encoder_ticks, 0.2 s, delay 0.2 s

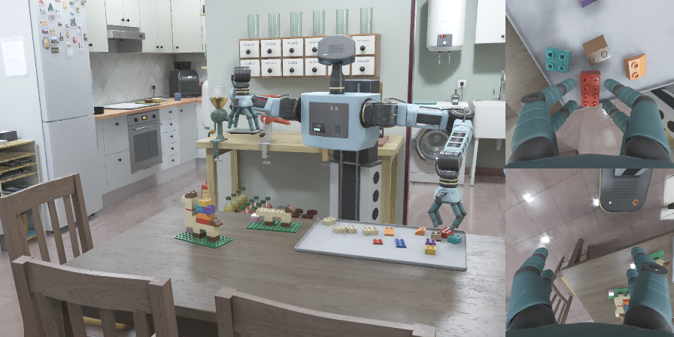R joints 100 88 -64 133 117 -116 -40, 291 -318 334, 0 0 -100, 0 100 0, 112, tips 19 -66 131, 19 66 131, -19 66 131, -19 -66 131. L joints 95 126 -116 113 -102 72 -100, 211 550 47, 0 0 -100, 0 -100 0, 39, tips 19 27 131, 19 -28 131, -19 -28 131, -19 27 131. Torso joints 656. Camera 1879 1183 609, -72 -66 -21, -67 74 -2
3191,3055,1318,3558,3375,733,1598,112,19,-66,131,19,66,131,-19,66,131,-19,-66,131,3133,3478,730,3337,890,2862,915,39,19,27,131,19,-28,131,-19,-28,131,-19,27,131,656

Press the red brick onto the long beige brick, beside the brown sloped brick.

3192,3052,1319,3556,3377,730,1599,112,19,-66,131,19,66,131,-19,66,131,-19,-66,131,3144,3459,677,3312,875,2820,922,39,19,28,131,19,-28,131,-19,-28,131,-19,27,131,654
